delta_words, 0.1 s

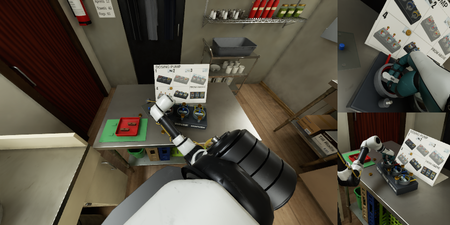R -12 600 533, 1 100 8, 18 -9 98, 11, tips 15 34 123, 23 60 125, 6 60 125, -10 43 56, -22 42 51. Base. Head -40 50. Camera 682, 0 77 64, 100 0 0

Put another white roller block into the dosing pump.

R down 2 close 11t502517494i500492497m500493497r500499500l501500500 B500500500
